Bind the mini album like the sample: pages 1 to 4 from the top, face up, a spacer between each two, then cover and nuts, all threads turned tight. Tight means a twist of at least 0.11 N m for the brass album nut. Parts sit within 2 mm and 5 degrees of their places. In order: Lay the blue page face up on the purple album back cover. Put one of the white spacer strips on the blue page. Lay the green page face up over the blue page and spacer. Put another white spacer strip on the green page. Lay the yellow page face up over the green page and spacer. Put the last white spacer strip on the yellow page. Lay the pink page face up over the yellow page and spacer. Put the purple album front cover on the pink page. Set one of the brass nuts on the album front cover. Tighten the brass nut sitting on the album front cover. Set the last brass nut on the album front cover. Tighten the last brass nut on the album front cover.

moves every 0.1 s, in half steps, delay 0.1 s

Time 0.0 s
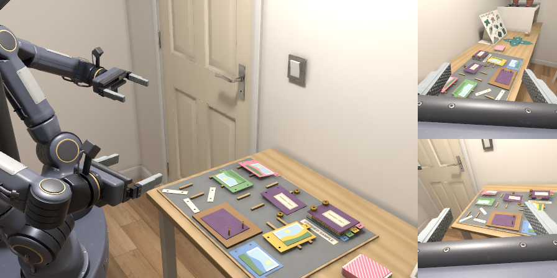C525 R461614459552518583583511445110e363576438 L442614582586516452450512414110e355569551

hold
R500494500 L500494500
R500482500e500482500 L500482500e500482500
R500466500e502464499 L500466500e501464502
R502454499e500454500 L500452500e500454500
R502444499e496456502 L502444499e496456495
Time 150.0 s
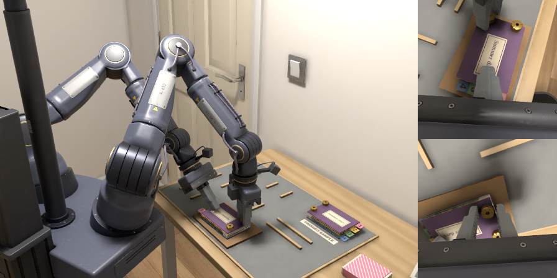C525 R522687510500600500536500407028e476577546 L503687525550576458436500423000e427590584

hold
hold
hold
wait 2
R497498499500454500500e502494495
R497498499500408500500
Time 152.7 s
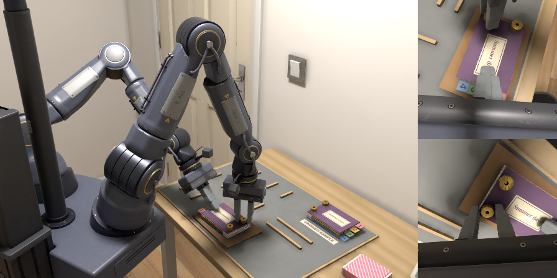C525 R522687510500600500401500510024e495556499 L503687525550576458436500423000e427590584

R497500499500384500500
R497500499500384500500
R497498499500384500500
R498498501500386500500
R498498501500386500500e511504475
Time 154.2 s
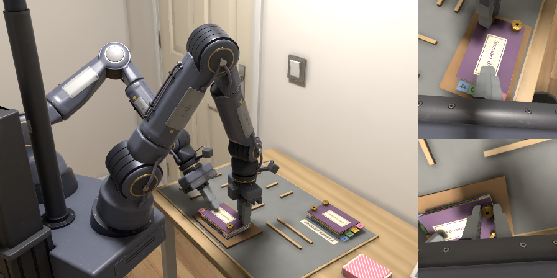C525 R522687510500600500542500409018e501557484 L503687525550576458436500423000e427590584

R497500499500590500500e493496528
R497500499500612500500
R497500499500614500500
R497500499500616500500
R497500499500614500500
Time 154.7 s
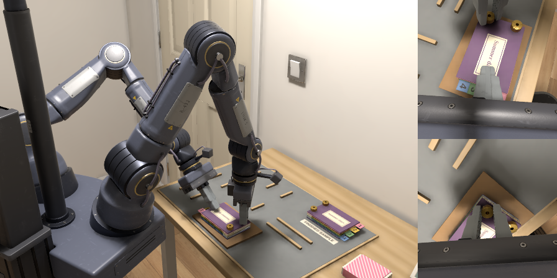C525 R522687510500600500461500408017e499556490 L503687525550576458436500423000e427590584

R497500499500616500500
R498500501500616500500e488500536
R498500501500616500500
R498500501500614500500
R498500501500618500500
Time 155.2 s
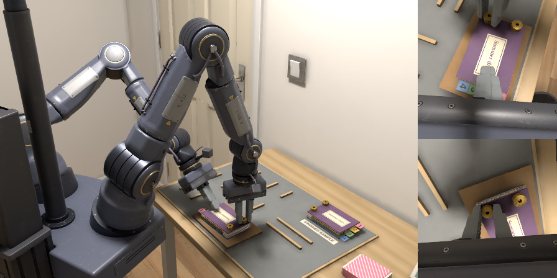C525 R522687510500600500401500488017e496556498 L503687525550576458436500423000e427590584

R498500501500616500500
R498500501500614500500e484504542
R498500501500614500500
R498500501500616500500
R498500501500614500500
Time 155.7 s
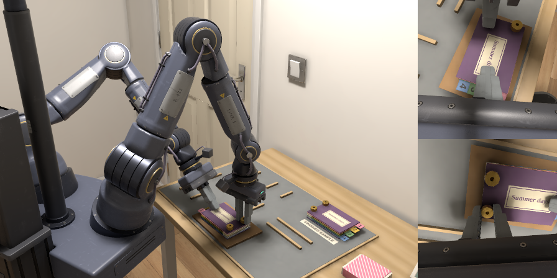C525 R522687510500600500432500574017e492556506 L503687525550576458436500423000e427590584

R500500500500614500500
R500500500500614500500
R500500500500616500500e479516556
R499500498500616500500
R499500498499614498500
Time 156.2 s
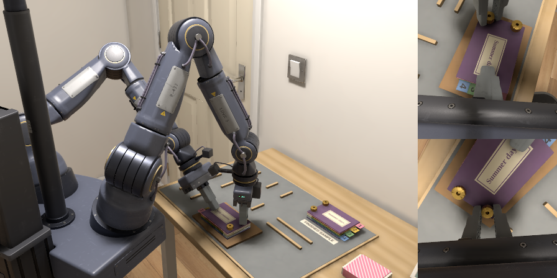C525 R522687510500600500530500595017e488559517 L503687525550576458436500423000e427590584

R499500498497616499500
R499500498498616501500
R499500498500614500500
R499500498500614500500
R499500498500616500500e478540557
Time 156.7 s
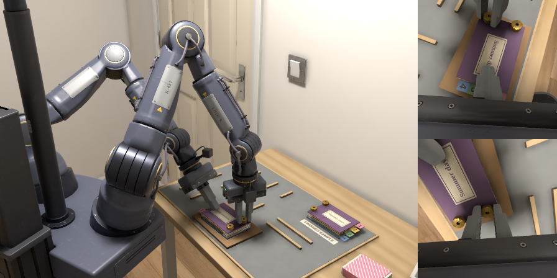C525 R522687510500600500597500522017e482565531 L503687525550576458436500423000e427590584

R499500498497616499500
R497500499497618499500
R497500499500616500500
R497500499500610500500
R497500497500568500500
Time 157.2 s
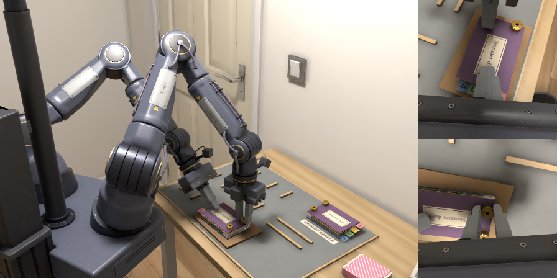C525 R523687510500600500568500427018e477574543 L503687525550576458436500423000e427590584

R497500499500528500500
hold
hold
R497500499500520500500
R497500499500536500510e494518516
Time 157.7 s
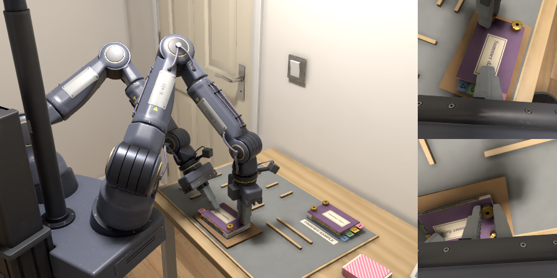C525 R522687510500600500543500410017e476577546 L503687525550576458436500423000e427590584

R497500499500530500506
hold
hold
hold
hold
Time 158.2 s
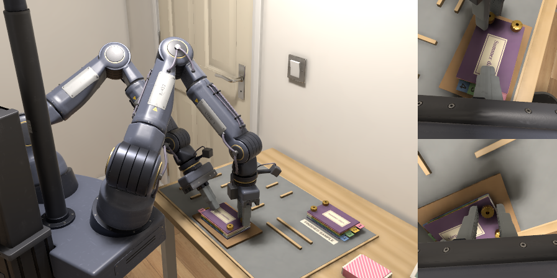C525 R522687510500600500527500404027e475579548 L503687525550576458436500423000e427590584

hold
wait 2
R499478498 L493490499
R501458497499498498540 L491470500501500502540
R510446493497486493540 L485448507500500500540
R522448485494470487540 L472442515502500499540
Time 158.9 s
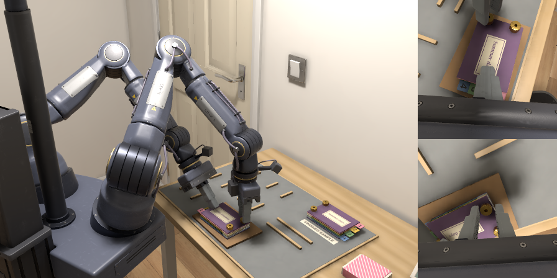C525 R523683510500600500527500404024e473577547 L503684525549576458436500423000e426589585

R537454476493454481540 L450442530500502500540
R547460472493442475540 L434446539500502500540e423466542
R553462471494436472534 L432450543500500500540
R553462471497434470500 L439456535500500500538
R551464472502438471500 L456470525
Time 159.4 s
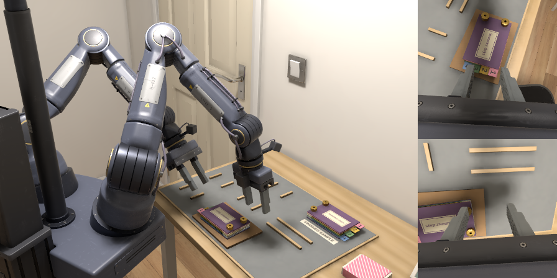C525 R533672504519598499563487423065e470566538 L490670533550576459436500423046e409579592

R546466476504442474500e527434386 L472482515
R534474482504456480500e523456406 L485490507
R522484490502470486500e515472432
R509492496501484493500e508486461
R502496499
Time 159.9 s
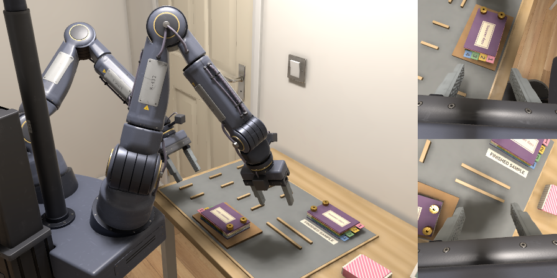C525 R544664499536592514586473457070e476552513 L484665537549576459436500423070e400578597

hold
hold
hold
hold
hold
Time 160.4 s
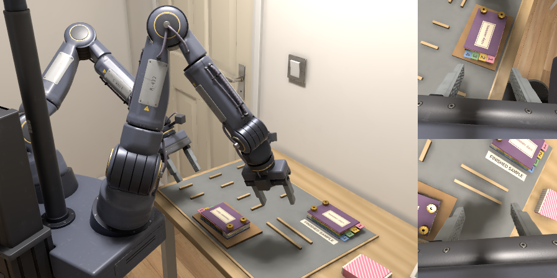C525 R544664499536592515587472459070e476551511 L484665537549576458436500424070e400578597

hold
hold
hold
hold
hold
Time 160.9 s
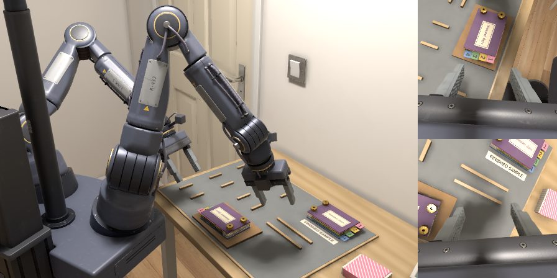C525 R544664499536592515587472459070e476551511 L484665537549576458436500424070e400578597

done
